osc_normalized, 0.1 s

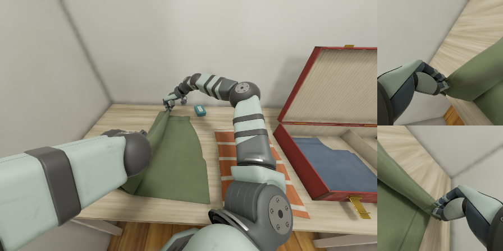R 627 -379 82, 11 10 -99, 82 55 15, 1, tips 12 29 105, 18 43 106, 2 42 105, -11 40 103. L 409 -12 137, 0 1 -100, -82 -57 -1, 0, tips 15 -29 105, 18 -41 105, 4 -40 105, -10 -38 103. Base. Head -43 43. Camera 115 -59 512, 53 -50 -69, -68 -73 0

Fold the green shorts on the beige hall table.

[-0.013, -0.011, -0.014, 0.042, -0.074, 0.015, 1.00, 0.000, 0.000, 0.000, 0.000, 0.000, 0.000, 0.000, 0.000, 0.000, 0.000, 0.000, 0.000, -0.004, -0.001, 0.014, 0.000, 0.000, 0.000, 1.00, 0.000, 0.000, 0.000, 0.000, 0.000, 0.000, 0.000, 0.000, 0.000, 0.000, 0.000, 0.000, 0.000, 0.000, 0.000, 0.000, 0.000]
